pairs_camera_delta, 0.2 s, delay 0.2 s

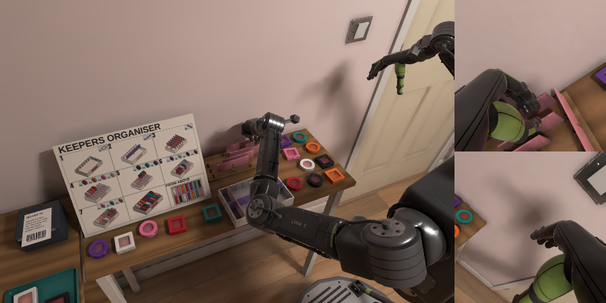R 544 -234 1032, 1 73 69, -54 -58 62, 96, tips 15 -12 123, 21 106 124, 4 106 125, -13 107 122, -28 104 102. L 107 -43 1157, -5 63 78, 37 73 -57, 8, tips 15 -35 124, 24 -58 125, 6 -58 125, -10 -40 66, -22 -39 60. Base. Camera 1621, -1 -73 -69

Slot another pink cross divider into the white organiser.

R: position x=+0 y=+0 z=+0 rotation rx=+0.1 ry=+0.0 rz=+0.0 | L: position x=+1 y=+20 z=+17 rotation rx=+7.2 ry=-1.5 rz=+2.1 grip=-1 index index_x=+0 index_y=-1 index_z=+0 middle middle_x=+0 middle_y=+0 middle_z=+0 ring ring_x=+0 ring_y=+0 ring_z=+0 little little_x=+0 little_y=+0 little_z=+0 | base forward=+0 left=+0 turn_left=+0.0
